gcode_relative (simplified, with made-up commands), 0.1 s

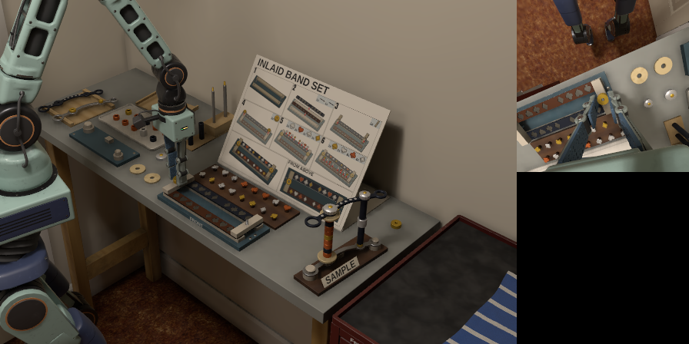R 384 -39 63, 0 0 -100, -8 100 0, 23. Base. Camera -276 -1412 1093, 45 69 -56, 84 -55 0

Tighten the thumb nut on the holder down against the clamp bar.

G91 G1 X0.0 Y0.0 Z0.0 A0.1 B-0.1 C-12.0 S15.0
